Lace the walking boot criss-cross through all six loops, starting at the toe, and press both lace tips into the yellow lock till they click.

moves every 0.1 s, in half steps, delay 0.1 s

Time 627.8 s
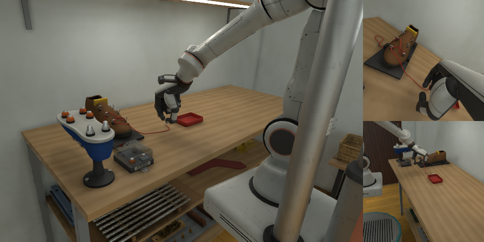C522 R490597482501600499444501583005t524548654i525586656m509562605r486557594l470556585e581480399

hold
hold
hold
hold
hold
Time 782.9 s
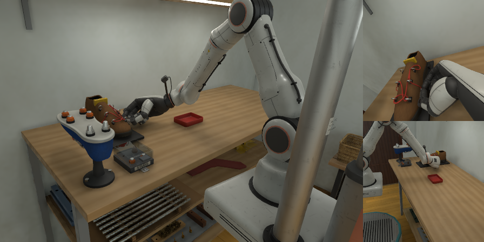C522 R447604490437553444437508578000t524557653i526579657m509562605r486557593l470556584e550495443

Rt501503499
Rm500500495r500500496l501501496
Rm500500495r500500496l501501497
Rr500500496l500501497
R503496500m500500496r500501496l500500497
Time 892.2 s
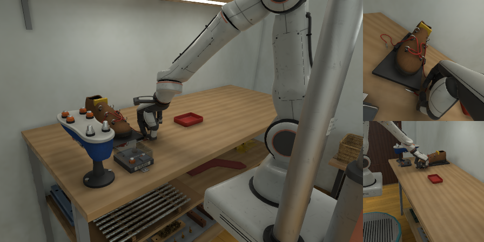C522 R471614478500600500447500585003t524549655i525585657m509562605r486557594l470555584e561482412

hold
hold
Rt501497502
hold
hold
R503506500
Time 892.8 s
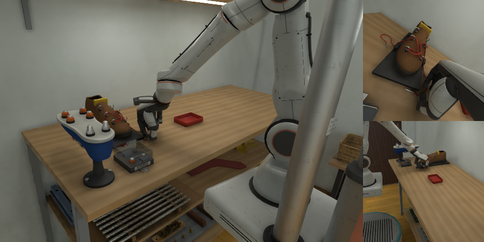C522 R471614479500600500447500585003t525549655i525585657m509562605r486557594l470555584e561482412

hold
Rt500498502
Rt500496502i500501500
R503504500t500491502i499506500
R503500500t500490502
R504496496t500490502
R507492493t500492502
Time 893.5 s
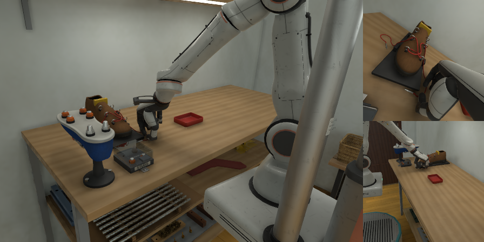C522 R471614478500600500447500585013t524541655i525590657m509562606r486557594l470555584e561482412

R508494490
R509498489t500500499
R509502489t500504499
R507506493t500505499
R503508497t500504499
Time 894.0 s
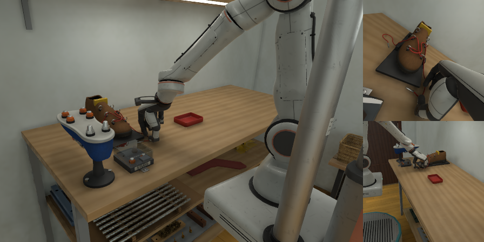C522 R473614476500600501447500585014t525541655i525591657m509562606r486557594l470555584e563482410

R503506500
R503506500t500500499i500499500
Rt500501500i501496499m500500497r500501497l500500498
Rt500503499i501495498m500499495r500500496l501500496
Rr500500496l501501496
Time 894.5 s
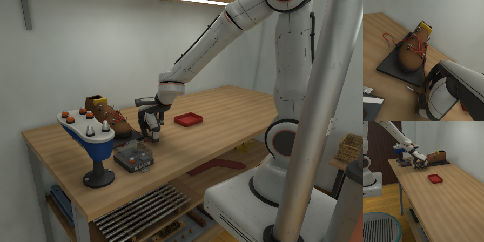C522 R473614476500600501447500585010t525543653i525587655m509562602r486557591l470555582e563482410

Rt500502500i500498500m500500495r500500496l501501496
Rt500500501i500500501m500500495r500500496l501501497
Rr500501496l500501497
Rm500501499r499502498l500501499
Rm500501501r499501500l500500501
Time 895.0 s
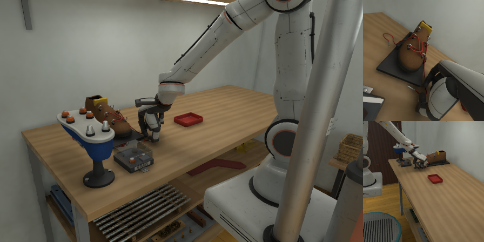C522 R473614476500600501447500585007t525545653i526586655m509562596r486558586l470557577e563482410

Rm500500503r500500502l500499503
Rm500500503r500500503
Rt500499501m500500503r500500503l501499503
Rm500500503
Rr500500502
Ri500501501m500500502l500500501
Rl500500501
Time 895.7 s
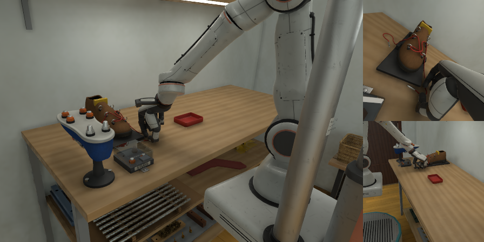C522 R473614476500600500447500585007t525545653i526586655m509562602r486558591l470556582e563482410

Rr500499501
hold
Rm500500501l501500501
hold
hold
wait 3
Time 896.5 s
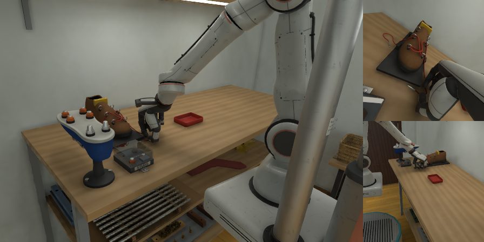C522 R473614476500600501447500585007t525545653i526586655m509562603r486557592l470556583e563482410

hold
hold
hold
hold
hold
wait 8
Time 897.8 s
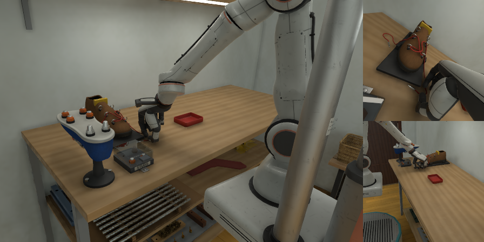C522 R473614476500600501447500585007t525545653i526586655m509562603r486557592l470556583e563482410

hold
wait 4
R502504496
R502504493t500500501i500500501
Rt500502500i500497500m500500498r500501498l500500498
Rt500504499i500496499m500500495r500500496l501500496
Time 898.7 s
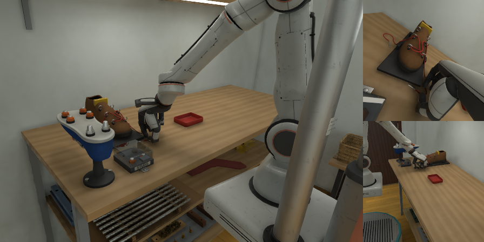C522 R473614475500600501447499585008t525545654i526586655m509562603r486557592l470556583e563482410

R503506497i500496499r500500496l501501496
R503502497t500503500i500497500m500500496r500500496l501501496
R507490499t500502500m500500496r500501496l500501497
R511478501t500502500m500500496r500501496l500501497
R513470502t500503500i500498500m500500496r499501496l500501497
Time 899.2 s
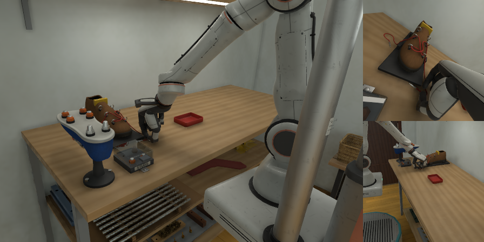C522 R474613475500600501447500585001t525550653i526581655m509562596r486558585l470557577e565481409

R513472502i500497500m500500496r499501496l500501497
R508482500t500503501i500498502m499500512r500499511l500498509
Rt500503501i500497502r500499512
Rt499503501i500496501
Rt500504501i501495500
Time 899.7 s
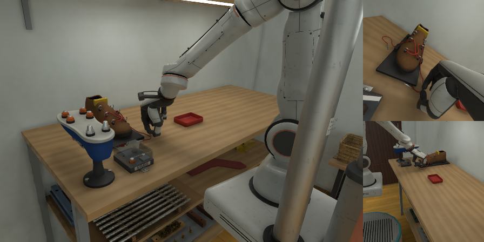C522 R476609475500600501447500585000t525554654i526578657m509561604r486557593l469556583e568481407

Rt500504500
Rt500504500
Rt500502498i500497498m500500499r500500499
Ri500496498m500500496r500500497l501500497
Rt500502499m500500495r500500496l501501496
